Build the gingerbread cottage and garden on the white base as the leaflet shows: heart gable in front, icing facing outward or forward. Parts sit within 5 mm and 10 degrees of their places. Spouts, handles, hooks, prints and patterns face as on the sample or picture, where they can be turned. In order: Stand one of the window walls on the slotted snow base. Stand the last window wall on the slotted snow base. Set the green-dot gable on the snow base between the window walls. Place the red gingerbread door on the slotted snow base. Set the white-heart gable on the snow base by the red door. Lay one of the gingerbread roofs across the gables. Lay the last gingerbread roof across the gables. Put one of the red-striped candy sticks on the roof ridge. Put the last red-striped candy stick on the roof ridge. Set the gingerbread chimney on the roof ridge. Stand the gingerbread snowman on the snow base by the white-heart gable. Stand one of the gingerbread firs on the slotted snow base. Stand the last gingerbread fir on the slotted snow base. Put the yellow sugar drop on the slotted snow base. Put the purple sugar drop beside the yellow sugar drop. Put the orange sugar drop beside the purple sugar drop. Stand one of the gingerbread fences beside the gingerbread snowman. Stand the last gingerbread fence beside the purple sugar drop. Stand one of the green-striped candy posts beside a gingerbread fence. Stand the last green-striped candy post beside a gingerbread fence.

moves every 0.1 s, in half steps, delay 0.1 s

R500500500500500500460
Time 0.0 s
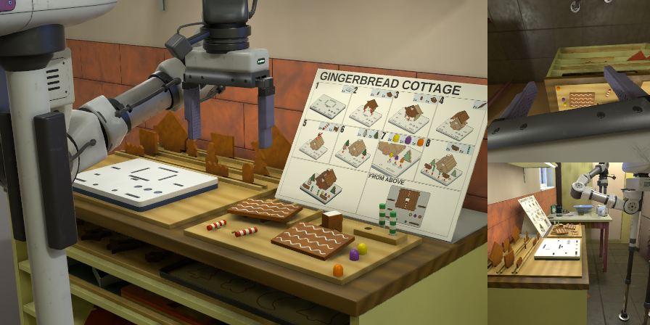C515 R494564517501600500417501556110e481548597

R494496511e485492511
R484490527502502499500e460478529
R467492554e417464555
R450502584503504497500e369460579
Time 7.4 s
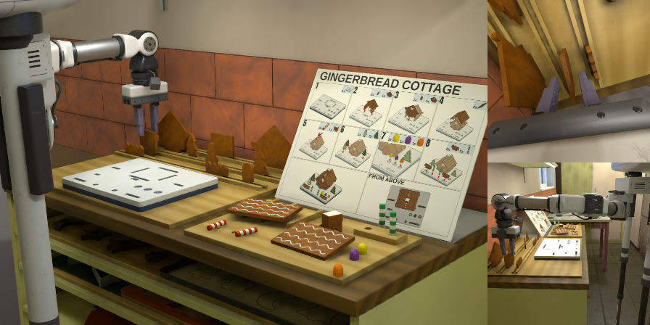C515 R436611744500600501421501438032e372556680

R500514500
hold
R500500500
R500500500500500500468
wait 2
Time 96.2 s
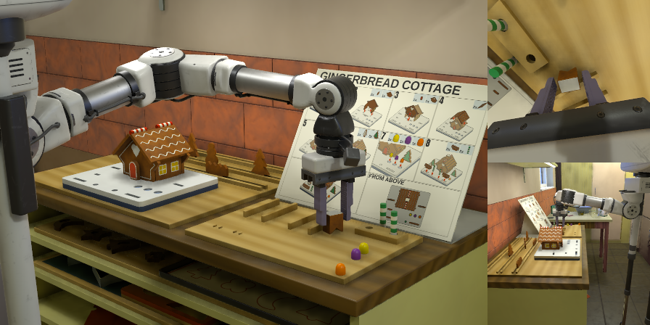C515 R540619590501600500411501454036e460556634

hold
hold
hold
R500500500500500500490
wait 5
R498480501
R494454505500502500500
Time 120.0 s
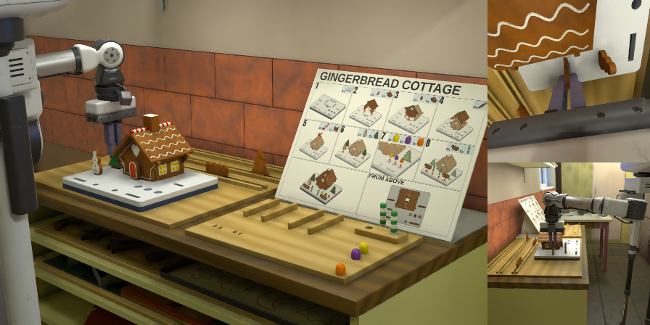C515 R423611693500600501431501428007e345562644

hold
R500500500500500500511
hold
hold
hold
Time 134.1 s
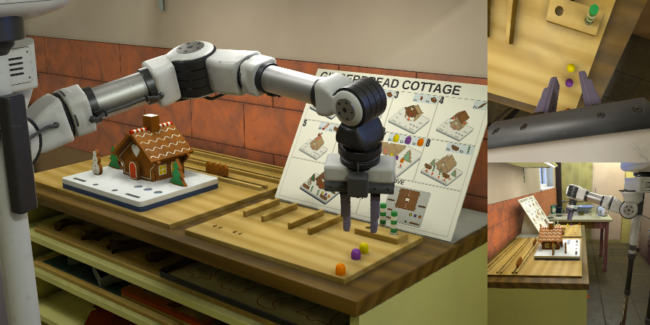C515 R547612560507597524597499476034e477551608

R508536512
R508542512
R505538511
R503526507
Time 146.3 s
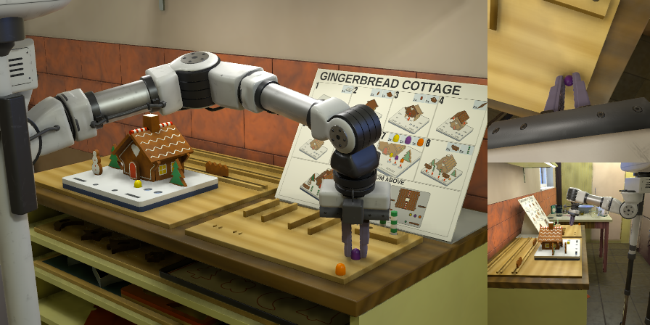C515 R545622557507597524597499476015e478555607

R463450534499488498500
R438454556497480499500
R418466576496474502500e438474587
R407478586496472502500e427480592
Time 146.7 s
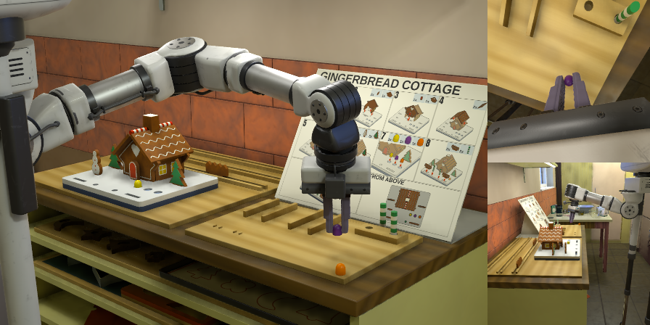C515 R536613565506597523599498486015e472549616

R401488588498470501500e417478590
R400490589499470503500e411480584
R400492589499470503500e405484577
R400494591499470503500
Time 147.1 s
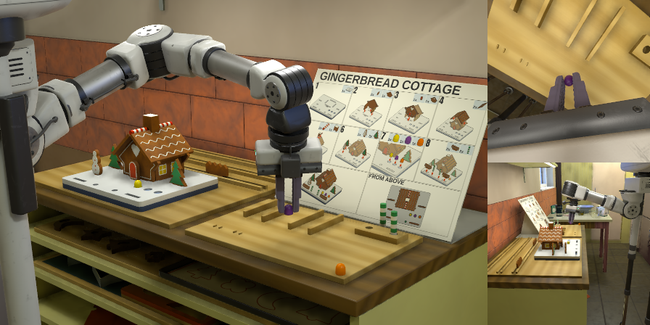C515 R518610581501598522600498504015e455545634

R400492591498470501500
R400492591499468503500
R401492588499468503500
R402494590501470502500e376494540
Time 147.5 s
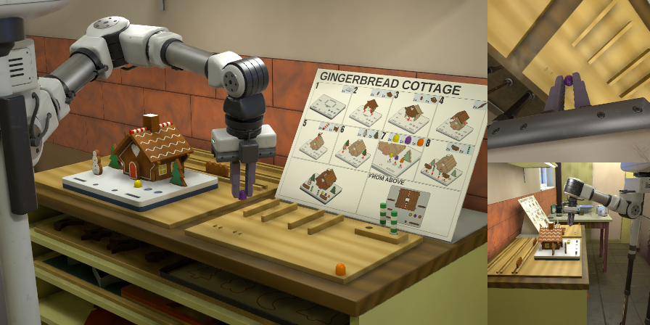C515 R495609603495598521596499529015e432542648

R400492591501470502500e372498531
R400492591501470502500e369498521
R401492588501470502500e371498510
R403494587503470501500e372498498
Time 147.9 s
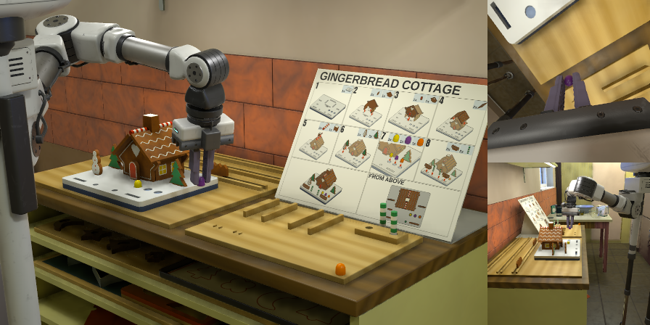C515 R477607619491598519589499546015e405541655

R403498587503470503500e375502490
R405504586503472503500e383506483
R416516577503474503500e402512482
R431530562503478501500
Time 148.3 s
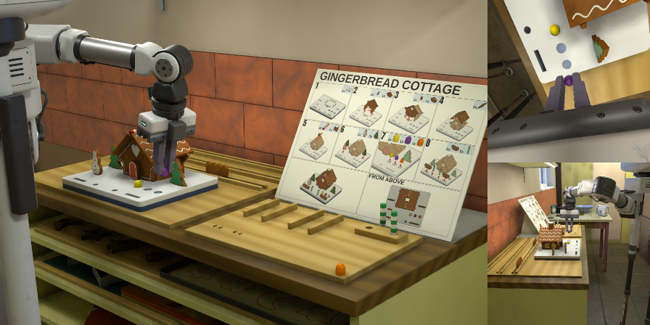C515 R454607640485597518575499566015e378541654

R458538539501488502500
R481536517501494502500
R495522504
R500508500
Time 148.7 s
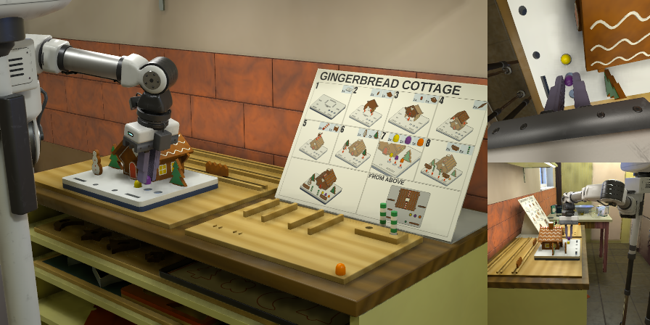C515 R447614647483597518569499572015e368545652

hold
hold
R502504499
R503508501
R501510502
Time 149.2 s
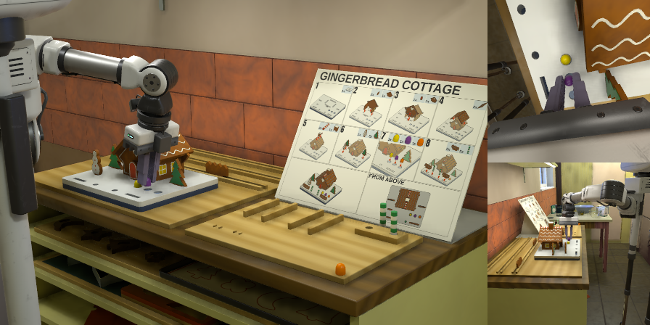C515 R447615647483597518569499572015e368545652

R500508500
R500508500
R500508500
R500508500
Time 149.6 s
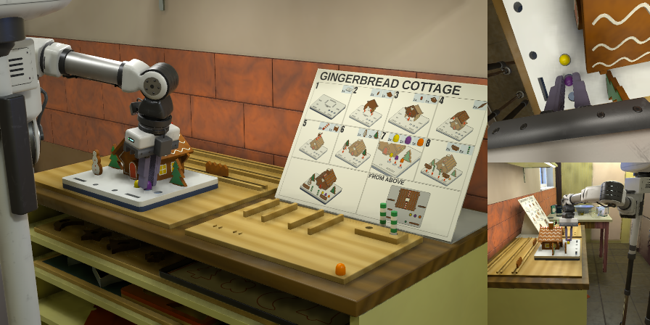C515 R447617647483597518569499572015e368546652

hold
hold
R500500500500500500510
R500500500500500500509
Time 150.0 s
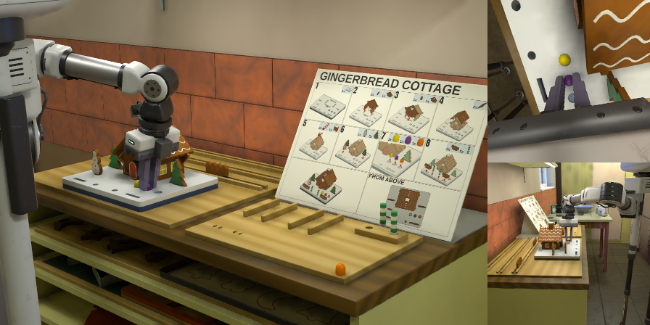C515 R447618647483597518569499572015e369546653

hold
hold
hold
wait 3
R503482497
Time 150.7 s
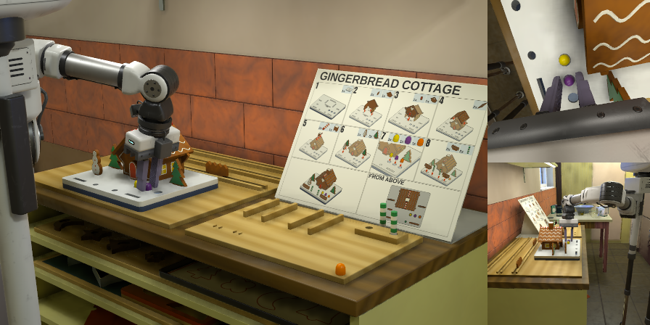C515 R447618647483597518569499572024e369546653

R510462489
R526450471500504500500
R543452450500508500511
R561462426500512500500
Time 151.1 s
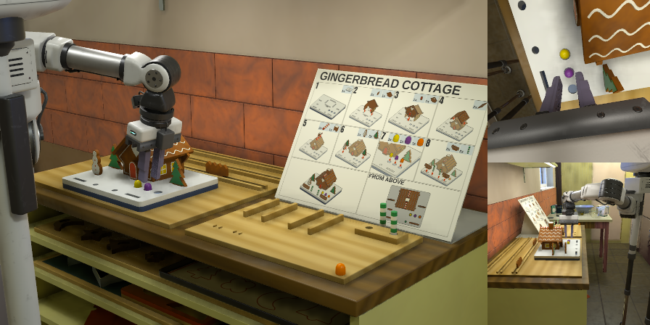C515 R448613646483597518569499572024e371543652

R574476410497516499500
R581488402497518499500e615488512
R581494402499518498500e624492503
R580498400500518500500e629492495
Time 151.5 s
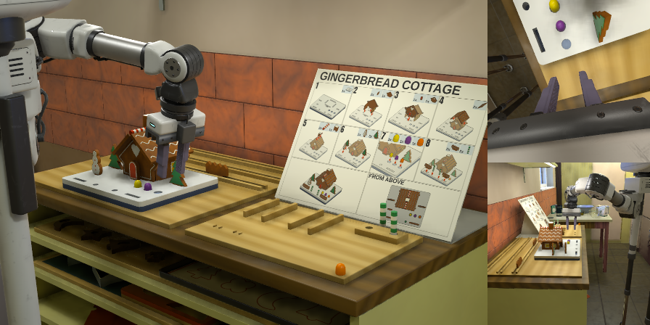C515 R464606627486597519577499564035e391538654

R580498400498518501500
R581500402497518499500
R581500402499520498500
R581500402499520498500e623502456
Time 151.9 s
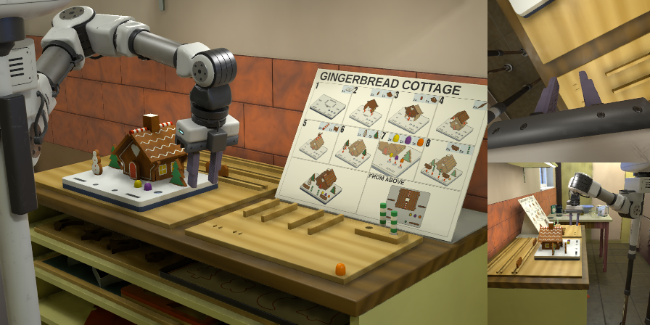C515 R481605606488597520585499553035e418536651

R580498400499518498500e617506448
R581498402499518498500e611508439
R581498402500518500500e607508430
R581498402500518500500e600510425
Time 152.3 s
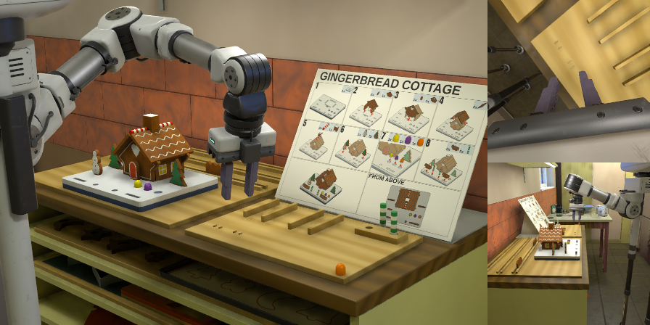C515 R498605585491597522591499541035e443537640

R580500400499520498500e593514419
R580500400499520498500
R581500402500520500500
R584502403502518499500
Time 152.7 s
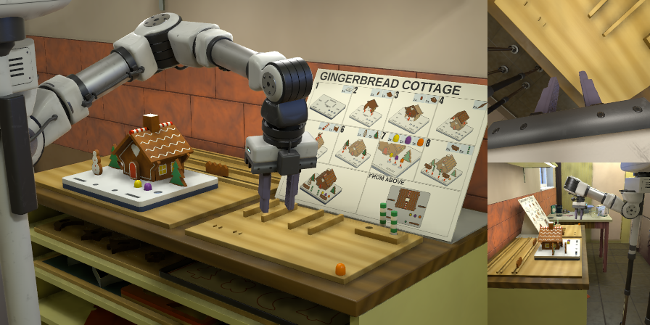C515 R514604563494597522596499528035e463539622

R582508404501518497500
R572518417499518498500
R561528435500514500500
R542534461500510500500
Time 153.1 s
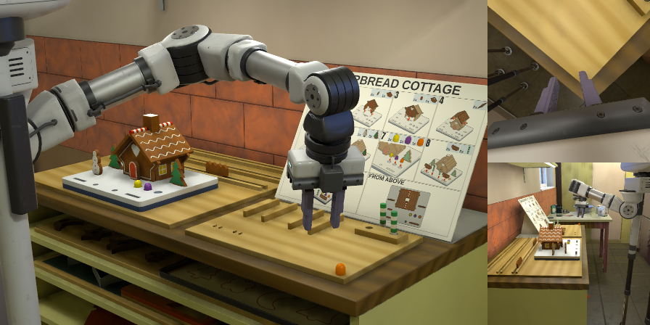C515 R531606543497597524599499515035e477544601

R522534486
R509522500
hold
hold
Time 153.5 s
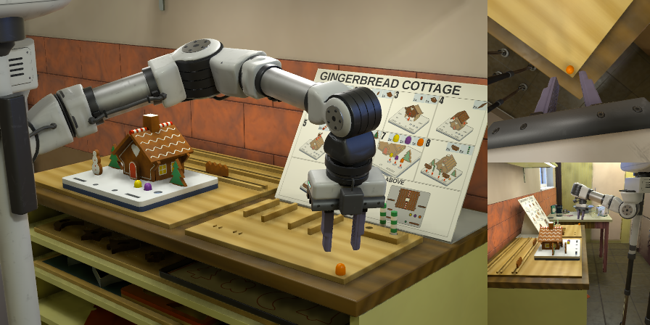C515 R536612538498597524599500511035e481549595

R500500500
R500502500
R499510503
R499522507
R500536511
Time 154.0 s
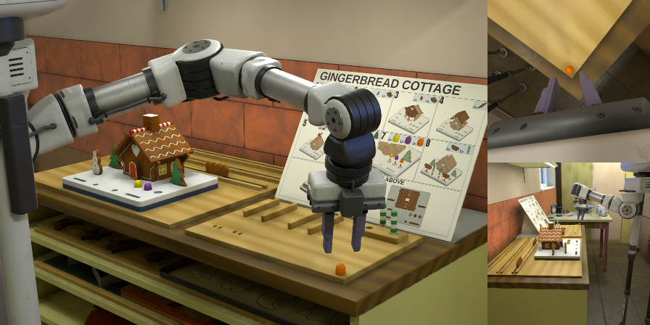C515 R536613538498597524599499510035e481549595

R500544511
R500538509
R499526507
R500512504
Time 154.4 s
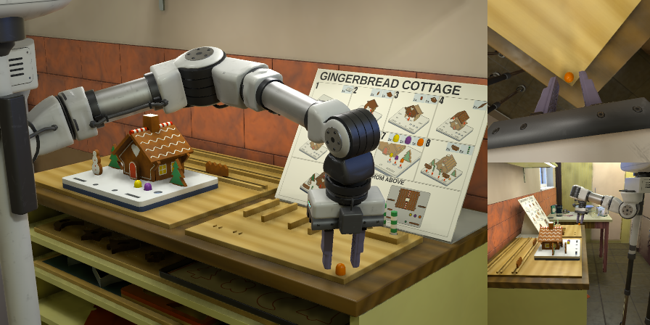C515 R537621540498597524599499511035e481552597

hold
R500500500
R500500500499500498474
R500500500
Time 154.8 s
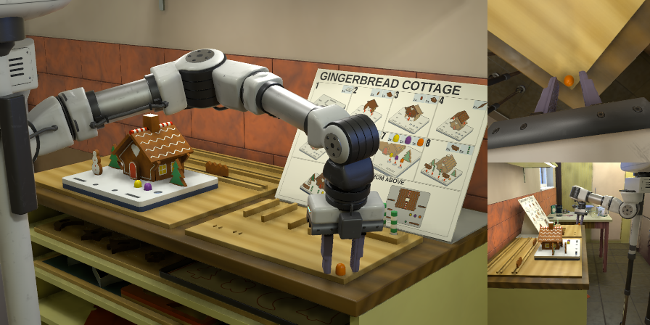C515 R537622541498597524599499511035e481553597

hold
hold
hold
hold
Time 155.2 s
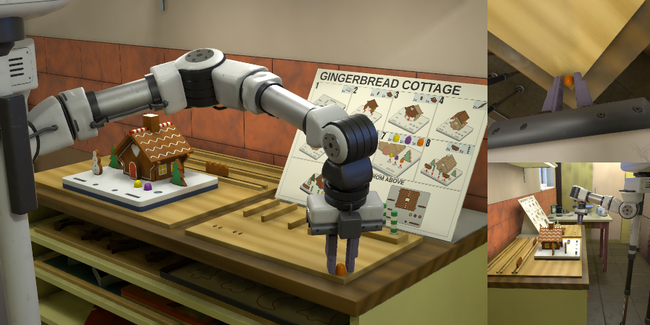C515 R537622541499597524599499511016e481553597

hold
hold
R497482503500500500494
R490462511500498500500
R468452536500492500500
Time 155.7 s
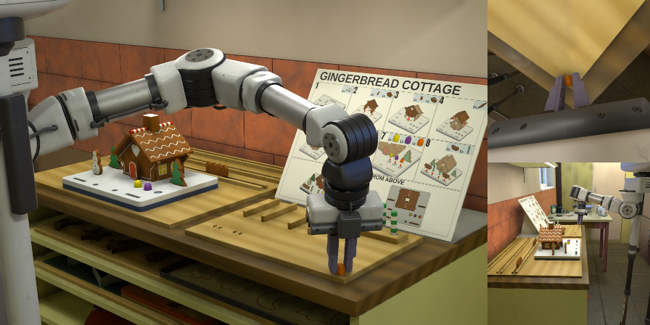C515 R536621541499597524599499511014e481552598

R445454564500486500500
R428466585498484501500e446470594
R420478595498482501500e436476601
R416486601498480501500
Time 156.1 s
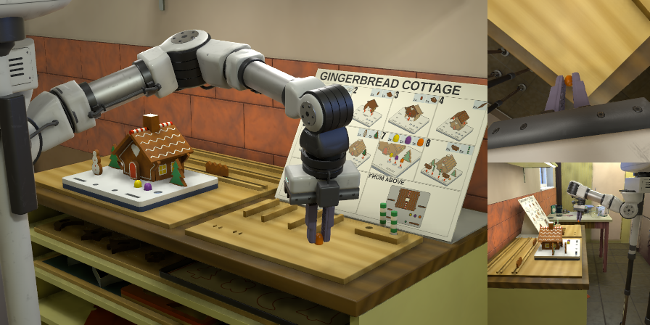C515 R529613550498597523599498517013e473545611

R416490601501478502500
R415494599501478502500
R415494599499480503500
R414494602499480503500e394488581
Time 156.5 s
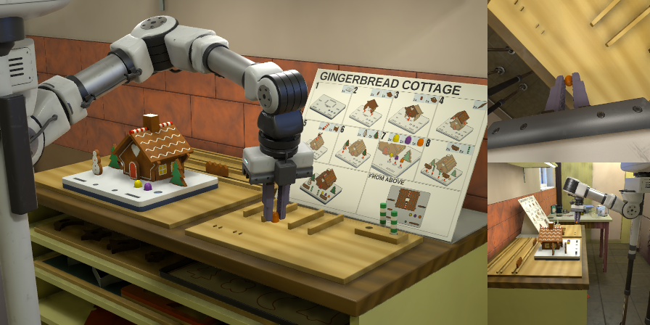C515 R509610573495597522594498533013e456540631

R416492601501480502500e390492571
R415492599501480502500
R415492599501480502500
R415494599500480500500
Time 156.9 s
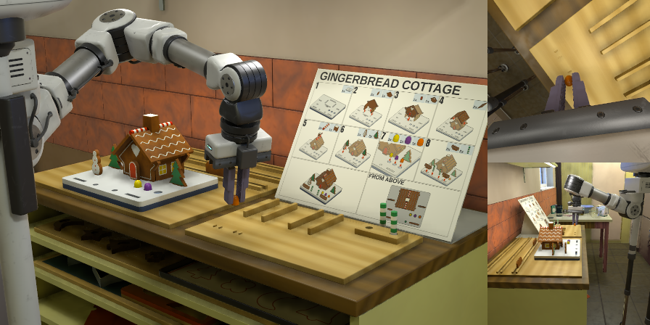C515 R494609592492597521590498544013e433537646

R417494599500480500500
R417492599501480502500e371504525
R417492599501480502500
R418498600501480502500
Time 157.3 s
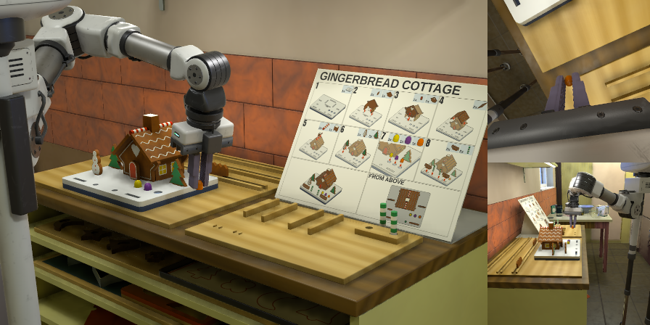C515 R474607616488597519581499558013e405537653

R421504597501480502500
R428518585501482502500
R443530567503486501500e428522495
R464538542503492501500
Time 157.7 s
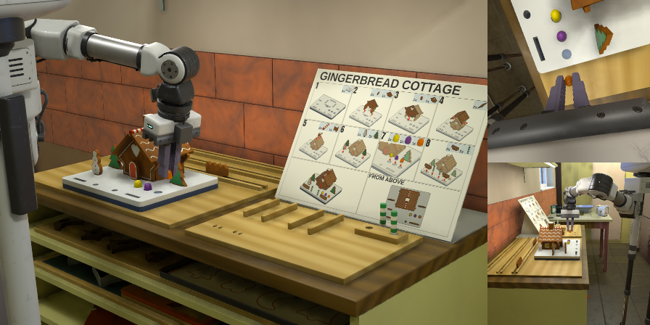C515 R458608636485597517572499569013e381539653

R485536520
R496522506
R500508500
hold
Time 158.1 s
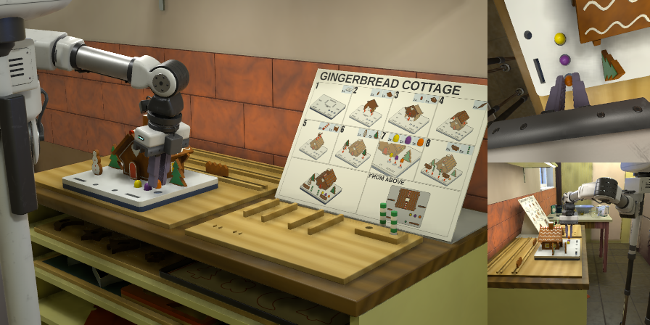C515 R453615642484597517570499572013e375542653

hold
R502502499
R502508499
R500510500
R500510500
